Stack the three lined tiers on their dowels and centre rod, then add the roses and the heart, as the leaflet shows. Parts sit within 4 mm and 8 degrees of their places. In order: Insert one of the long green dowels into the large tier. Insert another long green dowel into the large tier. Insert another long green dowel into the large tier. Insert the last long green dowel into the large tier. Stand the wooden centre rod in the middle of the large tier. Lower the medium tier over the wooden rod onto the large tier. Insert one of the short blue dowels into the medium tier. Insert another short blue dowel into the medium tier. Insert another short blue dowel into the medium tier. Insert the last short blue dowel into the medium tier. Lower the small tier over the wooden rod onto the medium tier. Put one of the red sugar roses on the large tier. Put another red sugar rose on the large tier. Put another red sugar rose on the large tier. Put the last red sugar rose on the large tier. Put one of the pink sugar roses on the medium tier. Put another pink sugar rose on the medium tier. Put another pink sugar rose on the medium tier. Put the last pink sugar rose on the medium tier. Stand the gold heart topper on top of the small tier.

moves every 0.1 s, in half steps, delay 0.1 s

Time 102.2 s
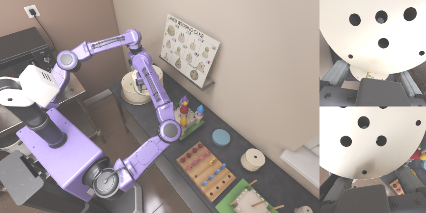C552 R485678419508599515598490517091e508657339 L471678459512599499412510454090e389632423

B502500501
B503500502
B505500504
B506500506
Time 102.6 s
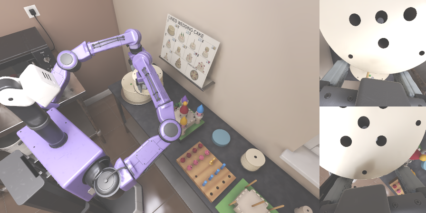C552 R485678420508599515598489517091e508657339 L471677460512599500412510454090e389632423

B507500507
B508500508
B508500509
B509500509
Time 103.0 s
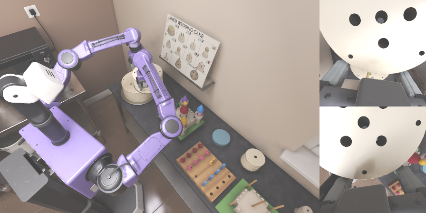C552 R485678424508599515598490519091e510657344 L470678463512599500413510453090e389632425

B510500510
B511500510
B511500511
B512500511
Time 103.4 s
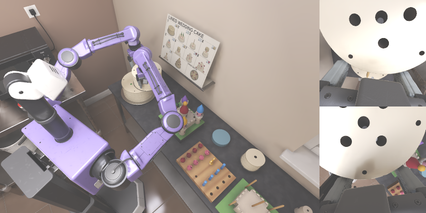C552 R484678429507599515597489522091e511657350 L469678468512599500414510450090e388632428

B512500511
B511500510
B510500510
B510500510
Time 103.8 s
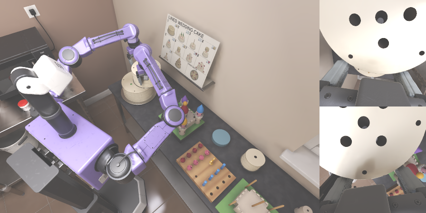C552 R483678436507599516596490525091e513657357 L467678474512599500415510448090e388632431

B509500509
B508500508
B507500507
B507500506
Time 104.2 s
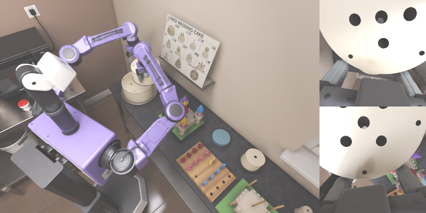C552 R483678441506599516596490527091e514657363 L465678479512599501417510446090e387632434

B505500504
B504500503
hold
hold
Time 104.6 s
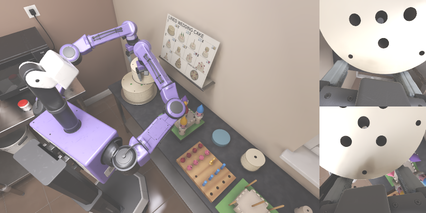C552 R482678444506599516595490528091e515657366 L464678482512599501418510444090e387632436

B501500501
B502500502
B504500504
B506500506
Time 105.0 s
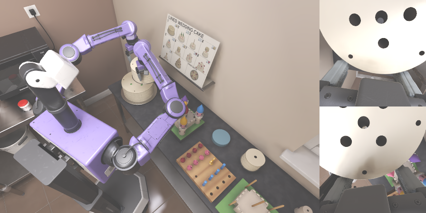C552 R482678444506599516595489529091e515657367 L464677482512599501418510444090e387632436

B508500508
B509500509
B510500509
B510500510
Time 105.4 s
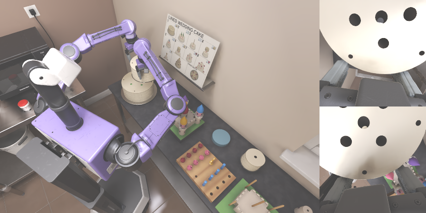C552 R481678448506599516595490530091e516657372 L462678486512599501419510442090e386632438

B511500510
B511500511
B511500510
B510500510
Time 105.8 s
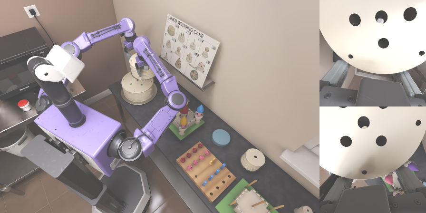C552 R480678454505599516594489533091e517657379 L460678491512599501420510440090e385632441

B510500509
B509500509
B508500508
B506500506
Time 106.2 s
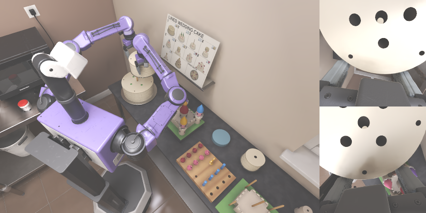C552 R479678460505599516593490536091e518657385 L458678496512599502422510438090e385632444

B505500504
B503500503
hold
B501500501
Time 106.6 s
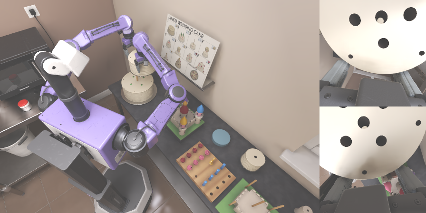C552 R478678463505599516592490537091e518657388 L457678499512599502423510437090e384632446

B503500502
B505500504
B507500507
B509500508
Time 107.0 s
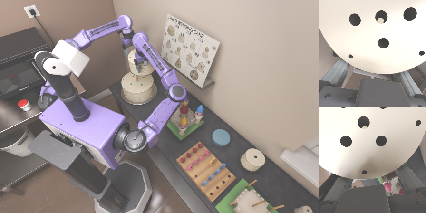C552 R478678463505599517592489537091e518657390 L456677499512599502423510437090e384632447

B510500510
B510500510
B510500510
B510500509
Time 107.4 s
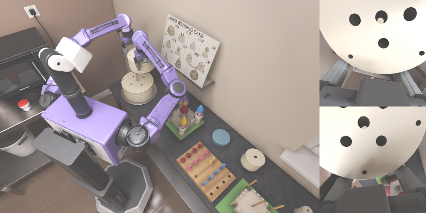C552 R476678469504599516591490540091e518657396 L454678504511599502425510435090e383632449

B509500509
B508500508
B506500506
hold
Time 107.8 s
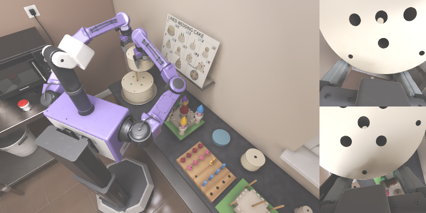C552 R475678474504599517590490542091e519657402 L451678509511599502427510433090e382632452

hold
hold
hold
hold
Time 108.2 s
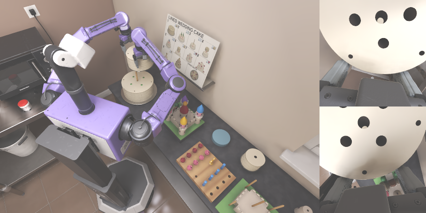C552 R474678475504599517590489543091e519657403 L451678509511599503427510432090e381632452

hold
hold
hold
hold
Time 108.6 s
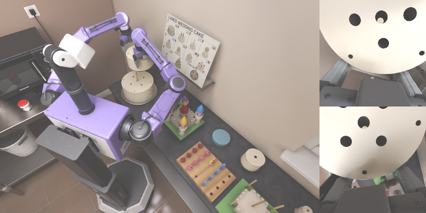C552 R475678475504599517590490543091e519657403 L451678510511599502427510432090e382632452

R480486502508496502500 L517488472494512494500
R475486505508500502500 L516490478494516494500
R462490509508508502500 L508494488494522494500
R448490513510514503500 L500494494494530494500
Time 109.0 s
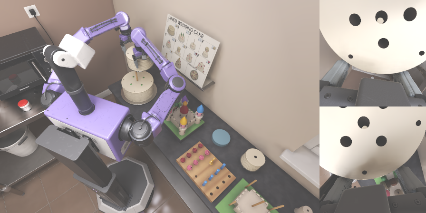C552 R474679475504599516591490540091e518657403 L451678510511599502425510434090e382633452

R435492513508520502500 L494496498494536494500
R431492513508524502500e455492523 L494496500493540496500
R431496513508526502500e453492523 L496500501493542496500
R434502515510526503500 L498506499493542496500
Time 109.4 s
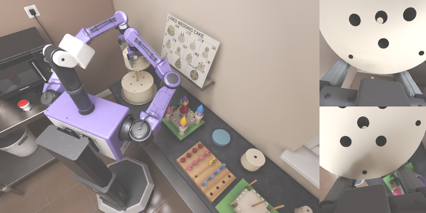C552 R465680476507599515596490526091e513654406 L447679514511599500416509446090e383636454

R445514514510522503500 L502518494493538496500
R454522513510518501500 L504528489493532496500
R470524509508510501500 L506528483493524496500
R480518508 L507522477
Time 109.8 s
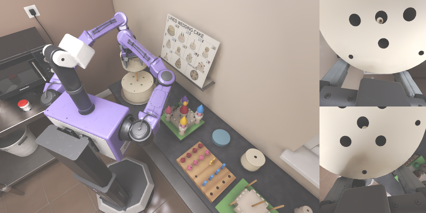C552 R456684477508599514599491510091e506653409 L445684518510599498408508461090e385640455

R491506508 L510508474
hold
hold
hold
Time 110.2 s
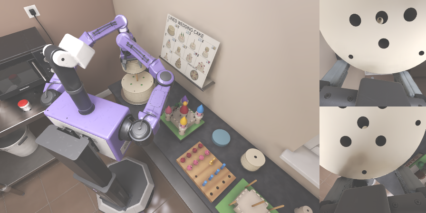C552 R455688477508599513599491508091e505654410 L445688518510599498408508463090e384642456

hold
R500490506510496501500e506514500 L514494471492510498500
R501496503510496503500 L517498468492510499500
R503504503 L517508466
R503508503 L517512468492510498500
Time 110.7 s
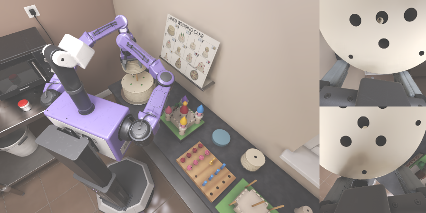C552 R455688477507599513599492507091e506656409 L445688518509600497407508463090e385642456

R500514506 L514518469
R498518508 L511522472
R497528510e509532499 L511532472
R497538510e506540502 L511544472
